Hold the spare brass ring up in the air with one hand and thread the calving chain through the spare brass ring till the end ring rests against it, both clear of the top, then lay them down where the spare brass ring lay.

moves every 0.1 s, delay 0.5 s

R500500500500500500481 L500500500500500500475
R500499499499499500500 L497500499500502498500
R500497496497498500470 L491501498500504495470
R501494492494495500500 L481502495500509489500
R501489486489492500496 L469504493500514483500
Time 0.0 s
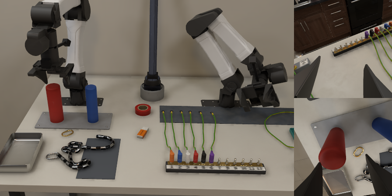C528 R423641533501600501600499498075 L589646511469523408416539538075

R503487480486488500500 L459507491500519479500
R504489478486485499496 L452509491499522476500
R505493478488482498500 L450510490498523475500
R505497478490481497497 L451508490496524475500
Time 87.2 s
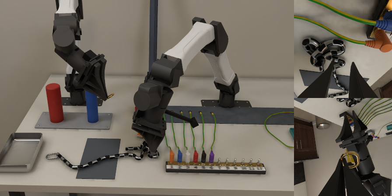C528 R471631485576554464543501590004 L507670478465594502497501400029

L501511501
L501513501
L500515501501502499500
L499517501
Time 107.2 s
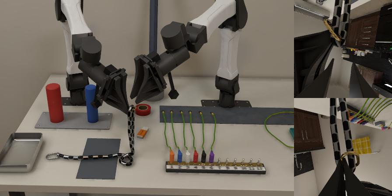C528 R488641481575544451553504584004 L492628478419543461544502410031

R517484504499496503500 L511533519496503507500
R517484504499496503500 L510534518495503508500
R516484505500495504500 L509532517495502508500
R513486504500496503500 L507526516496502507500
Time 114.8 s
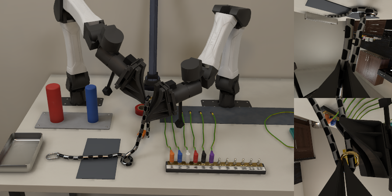C528 R499636489575554462544502590004 L500653491411523461540498408010

R470495492508501500500 L535486500507495487500
R465498491508503502500 L539489501509495486500
R461503492509504504500 L542488501509494487500
R459506493510505505500 L547487500508491487500
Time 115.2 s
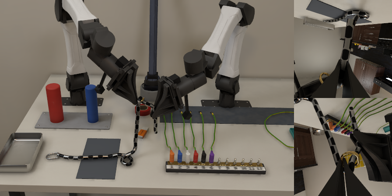C528 R492637490574559468544493589004 L507649492415534460542500409010

R457508491510507506500 L553488499508489486500
R453509491508508508500 L563489498508486486500
R449510491507509509500 L572490497508483486500
R445511491507511511500 L580491500509480486500
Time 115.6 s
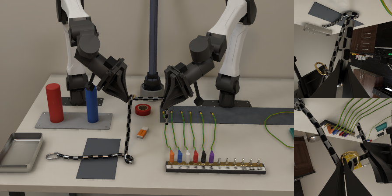C528 R485635490578559478540480589004 L515642493420548463543502410010

R442513490507512512500 L585492502510478484500
R438514489506512514500 L591494503510476482500
R434516488506513516500 L595496503510475481500
R435516489505512516500 L597497502510475480500
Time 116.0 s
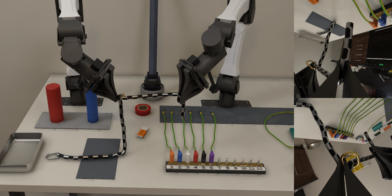C528 R477635490579559485540469586004 L529637493429560463549505413010

R439515490504510516500 L594498501510476479500
R443515490503509517500 L591499500509478478500
R445516488501509517500 L590500500508478478500
R452516489 L584501499506481479500
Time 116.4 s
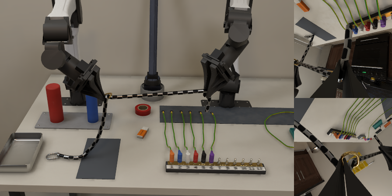C528 R467634489579559486544460581004 L550632493440570461562510422010

L574502499504484480500
L557502499502488482500
R479509494 L540501500
L524500500501496492500
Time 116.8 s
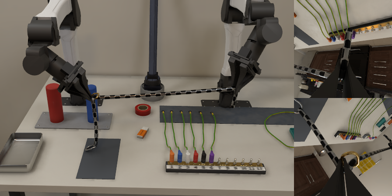C528 R459634489578561487548454575004 L568630494450577461573514433010

L519499498500497493500
hold
R487505495499501506500
hold
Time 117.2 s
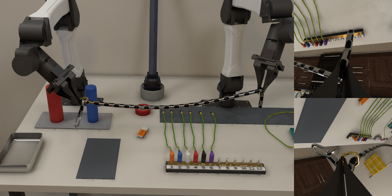C528 R451636488573567483555458572004 L588630494467585459585508447010

hold
R491502496
L512497496
hold
